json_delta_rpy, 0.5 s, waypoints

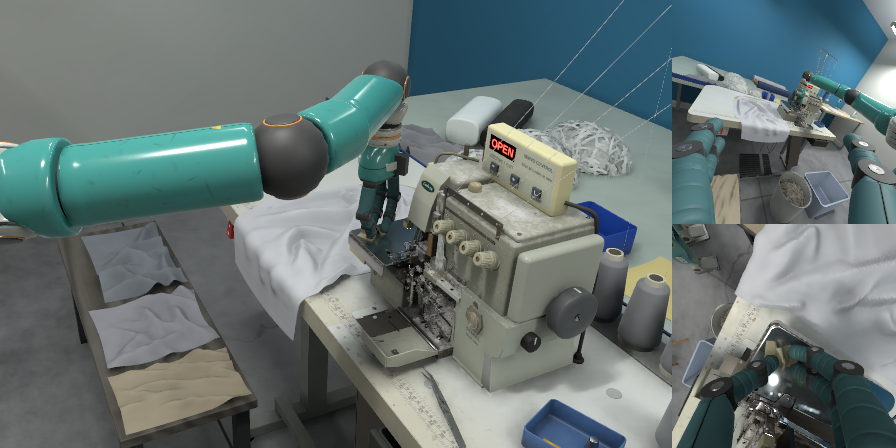R 518 -562 883, 0 0 -100, 98 -17 0, 10, tips 0 -14 145, 12 13 146, -12 13 147. L 397 112 1025, 33 -94 -7, -87 -33 36, 126, tips 0 75 145, 12 -74 147, -12 -74 147. Camera -457 -798 1430, 84 26 -48, 31 -95 3

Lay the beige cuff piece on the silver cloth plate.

{"right": {"position": {"x": 0.0, "y": -0.1, "z": -1.6}, "grip": 0.27, "thumb": {"thumb_x": 0.0, "thumb_y": -12.7, "thumb_z": 0.2}, "index": {"index_x": 0.0, "index_y": 11.4, "index_z": 0.1}, "middle": {"middle_x": 0.0, "middle_y": 11.4, "middle_z": 0.1}}, "left": {"position": {"x": 0.0, "y": 0.0, "z": -0.1}}}
